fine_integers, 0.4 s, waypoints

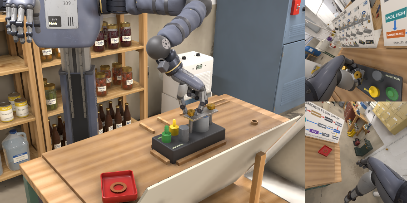R 506 -5 1224, 0 0 -100, 100 0 0, 96, tips 15 -12 123, 21 106 124, 4 106 125, -13 107 122, -28 104 102. L 517 456 982, 0 0 -100, -11 -99 0, 18, tips 14 -31 124, 23 -64 125, 6 -63 125, -10 -42 56, -22 -42 51. Base. Camera 1510 294 1445, -92 4 -40, 4 100 0
50649,-470,122433,-22215,-22206,16,9600,1497,-1205,12306,2111,10565,12424,396,10633,12532,-1253,10669,12162,-2815,10436,10222,51731,45599,98181,31366,-1683,10,1760,1448,-3109,12420,2326,-6413,12517,556,-6325,12494,-1008,-4217,5632,-2175,-4154,5146,0,0,0

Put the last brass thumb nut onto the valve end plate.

50689,-490,122411,-22214,-22206,15,9600,1492,-1201,12307,2112,10562,12425,393,10631,12533,-1256,10666,12164,-2816,10434,10224,51766,45752,98035,30688,-6743,-12,259,1598,-4797,11911,2234,-5570,12254,549,-5545,12199,-1019,-4240,5600,-2123,-4110,5185,-4,0,1
